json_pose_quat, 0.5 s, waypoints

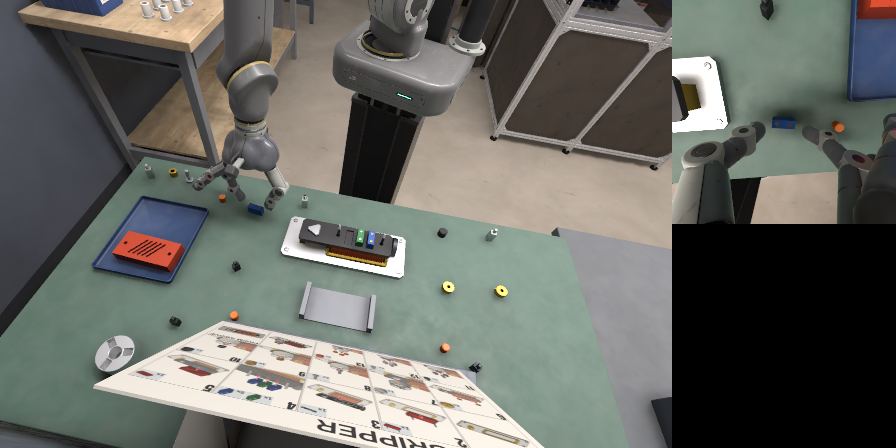R 441 -128 52, 15 2 -99, 18 -98 1, 49, tips 0 -37 176, 30 124 157, 0 35 177, -30 122 159. Base. Camera 817 231 641, -56 -22 -80, -47 88 9
{"arm": {"position": [0.441, -0.128, 0.052], "rotation": [0.004, -0.993, -0.093, -0.075], "gripper": 0.049, "thumb": [0.000, -0.037, 0.176], "index": [0.030, 0.124, 0.157], "middle": [0.000, 0.035, 0.177], "ring": [-0.030, 0.122, 0.159]}, "base": [0.000, 0.000, 0.000]}

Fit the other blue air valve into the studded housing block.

{"arm": {"position": [0.444, -0.127, 0.045], "rotation": [0.001, -0.996, -0.085, -0.020], "thumb": [0.000, -0.038, 0.176], "ring": [-0.030, 0.125, 0.156]}}
